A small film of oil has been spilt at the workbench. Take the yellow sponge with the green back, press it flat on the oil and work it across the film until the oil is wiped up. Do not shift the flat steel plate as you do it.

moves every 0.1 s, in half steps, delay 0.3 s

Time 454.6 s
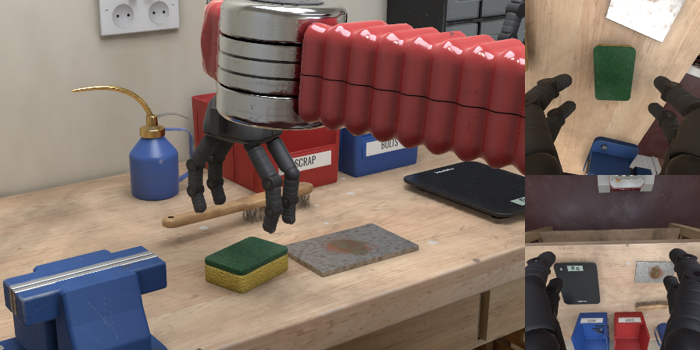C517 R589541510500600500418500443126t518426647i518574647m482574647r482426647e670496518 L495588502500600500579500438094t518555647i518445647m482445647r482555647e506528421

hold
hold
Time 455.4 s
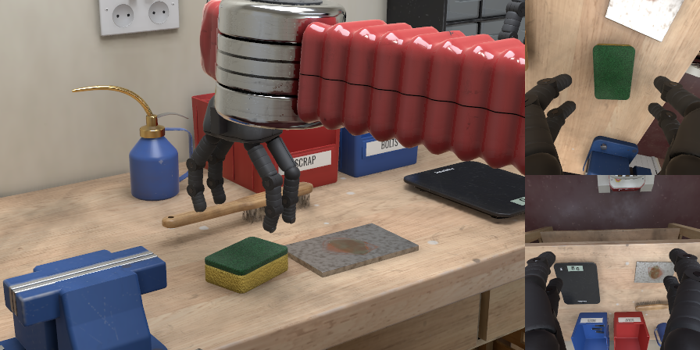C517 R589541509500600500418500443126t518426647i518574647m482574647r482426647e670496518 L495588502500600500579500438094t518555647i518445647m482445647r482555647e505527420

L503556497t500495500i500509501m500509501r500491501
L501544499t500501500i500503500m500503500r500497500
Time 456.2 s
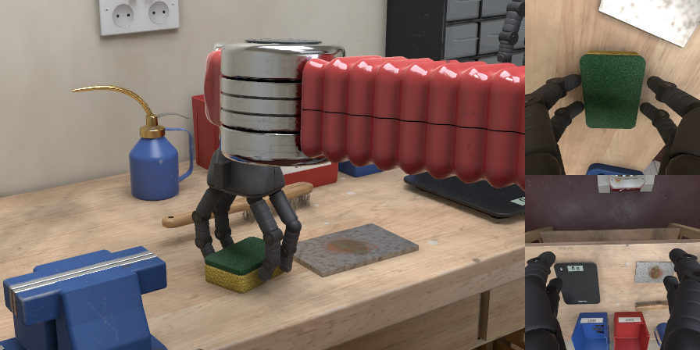C517 R589541509500600500418500443126t518426647i518574647m482574647r482426647e670496518 L495605502500600500578500437071t518544646i518458646m482458646r482542646e506536421

Lt500497500i500507500m500507500r500493500
Lt500492500i500512499m500512499r500488499
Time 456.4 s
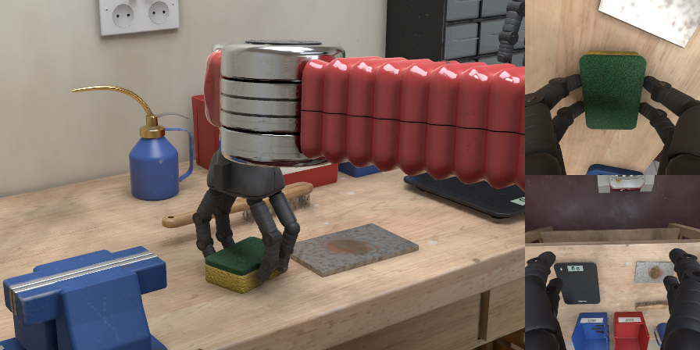C517 R589541509500600500418500443126t518426647i518574647m482574647r482426647e670496518 L495605502500600500578500437064t518540646i518460647m482460647r482540647e506536421

Lt500489499i500515498m500515498r500484498
Lt500490499i500514498m500514498r500486498
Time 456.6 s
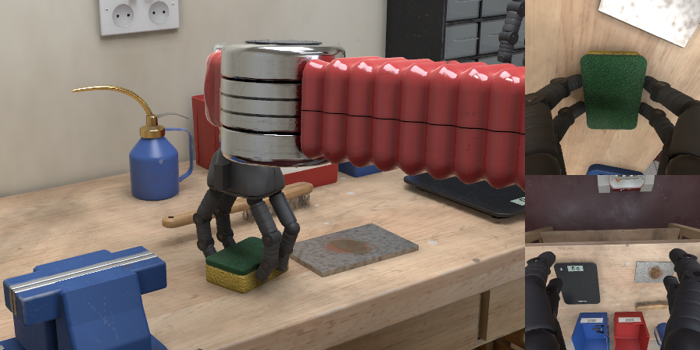C517 R589541509500600500418500443126t518426647i518574647m482574647r482426647e670496518 L495605502500600500578500437063t518540646i518461647m482461647r482540647e506536421

Li500510499m500510499r500490499
Li500507499m500506499r500493499
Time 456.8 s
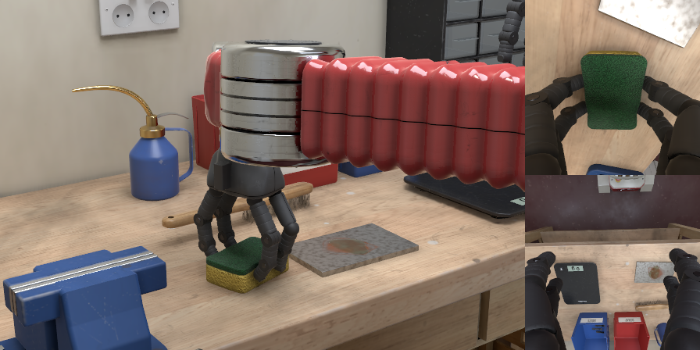C517 R589541509500600500418500443126t518426647i518574647m482574647r482426647e670496518 L495605502500600500578500437056t518537647i518465647m482465646r482535647e506536421

Lt500496500i500504500m500504500r500496500
L501484499t500497500i500503500m500503500r500497500
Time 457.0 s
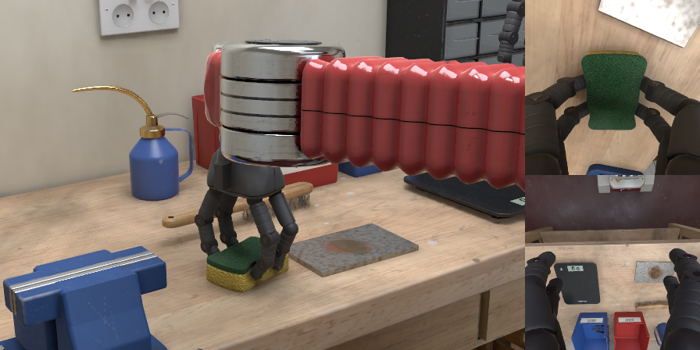C517 R589541509500600500418500443126t518426647i518574647m482574647r482426647e670496518 L495605502500600500578500437048t518533646i518469646m482469646r482531646e506536421

L501464499i500502500m500502500r500497500
L503434500t500498500r500497500e498462494
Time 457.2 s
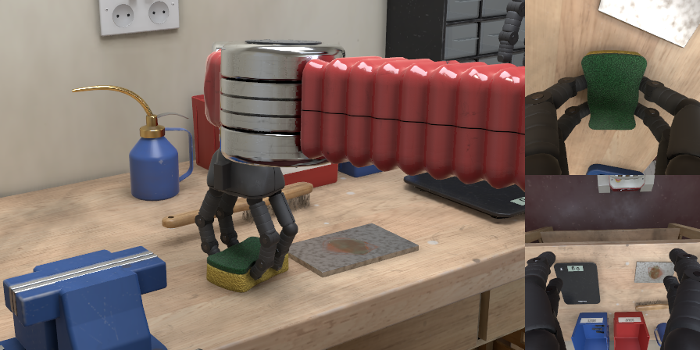C517 R589541509500600500418500443126t518426647i518574647m482574647r482426647e670496518 L495605502500600500578500437047t518532646i518469646m482470646r482531646e506536421

L506412500500496500500m500502499r500497499
L512418505500486500500i500503499r500497499
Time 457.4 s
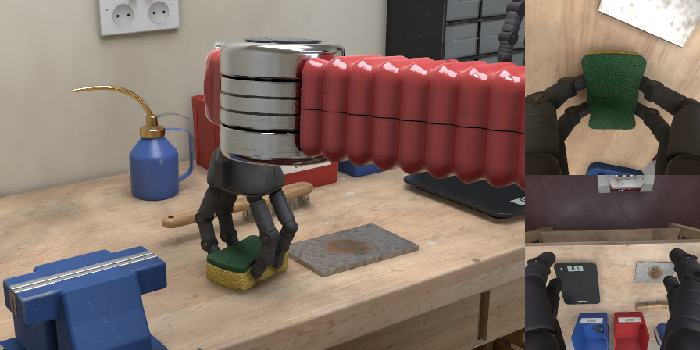C517 R589541509500600500418500443126t518426647i518574647m482574647r482426647e670496518 L495602502500600500578500437049t518533647i518468647m482468647r482532647e506534421

L525448513500472500500r500497499
L532476517500464500500m500503500
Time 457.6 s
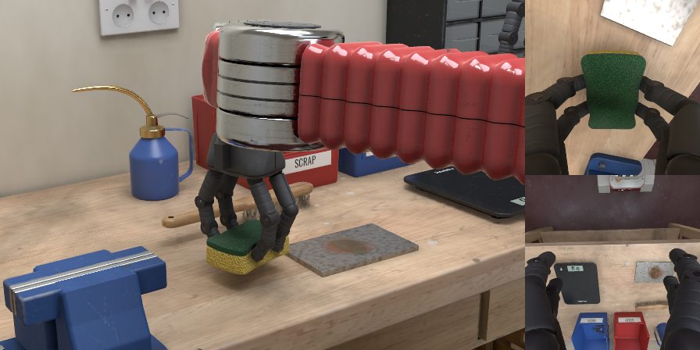C517 R589541509500600500418500443126t518426647i518574647m482574647r482426647e670496518 L496596502500600500578500437050t518533647i518467647m482468647r482532647e505532421

L534490518500462500500
L533496516500462500500r500497500
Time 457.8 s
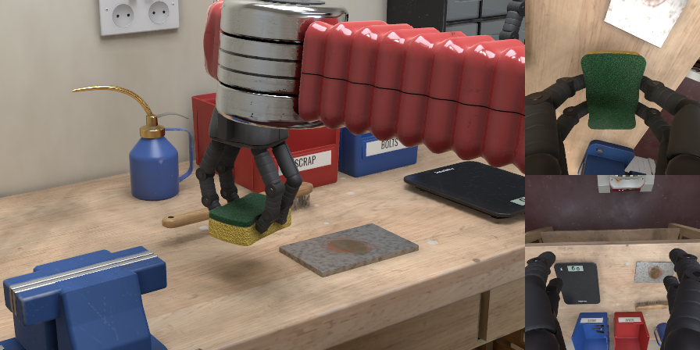C517 R589541509500600500418500443126t518426647i518574647m482574647r482426647e670496518 L497589503500600500582500443051t518533647i518467647m482467647r482533647e506528421

L536496516500462500500i500504500
L534496518500462500500
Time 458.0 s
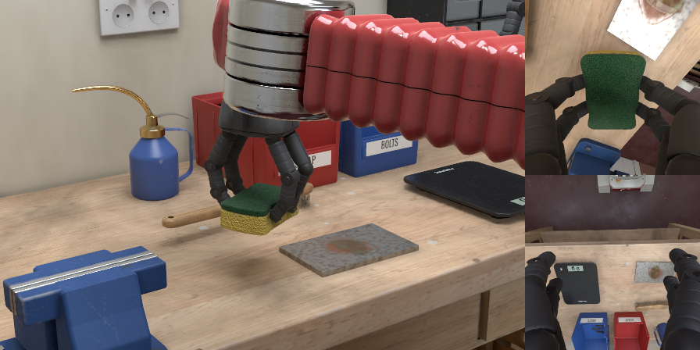C517 R589541509500600500418500443126t518426647i518574647m482574647r482426647e670496518 L500587505500600500589500454051t518533647i518466647m482466647r482533647e507526423

L534496518500462500500
L534498518500462500500t500498499
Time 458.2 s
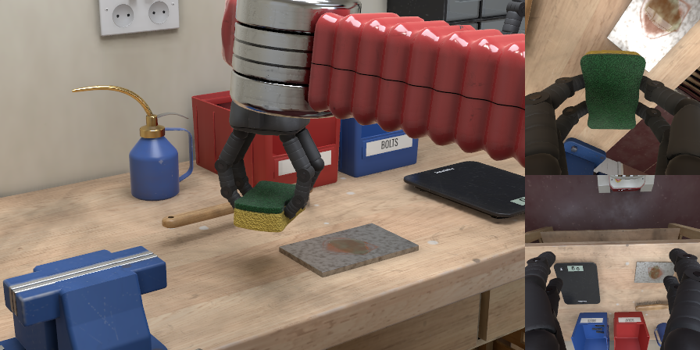C517 R589541509500600500418500443126t518426647i518574647m482574647r482426647e670496518 L504587507500600500594500466051t518533647i518466647m482466647r482534647e508526424

L534498518500462500500
L534498518500464500500
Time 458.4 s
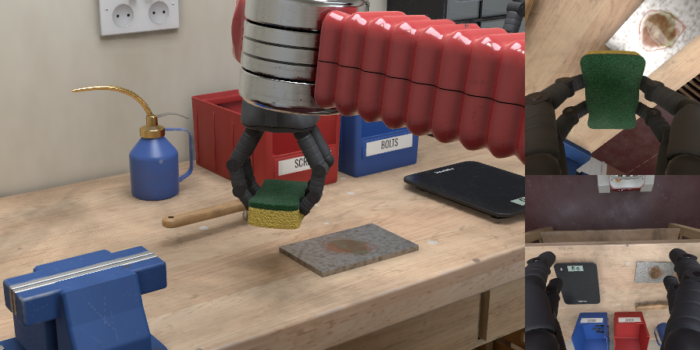C517 R589541509500600500418500443126t518426647i518574647m482574647r482426647e670496518 L508587509500600500598500483052t518533647i518466647m482466647r482534647e511526427

L534496518500464500500
L534496518500462500500
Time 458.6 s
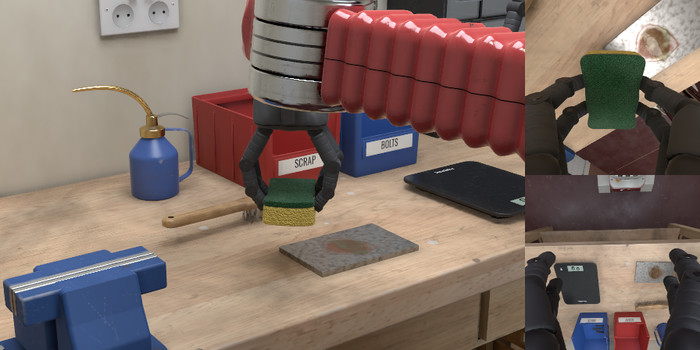C517 R589541509500600500418500443126t518426647i518574647m482574647r482426647e670496518 L510587511500600500600500493052t518534647i518466647m482466647r482534647e512526428

L534496518501462501500
L534502518501462501500
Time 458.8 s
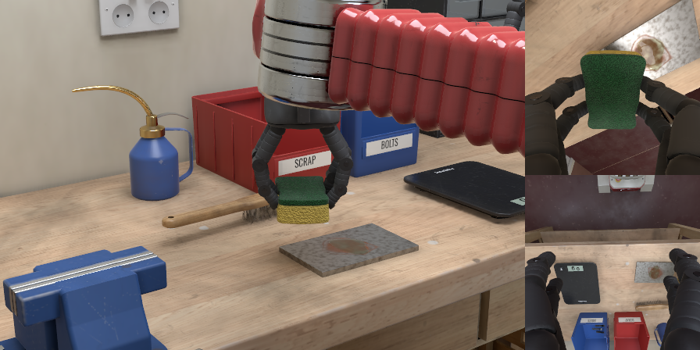C517 R589541509500600500418500443126t518426647i518574647m482574647r482426647e670496518 L514587513500600500600500506053t518534647i518466647m482466647r482534647e514526430

L539508519501462499500
L539518519501464499500
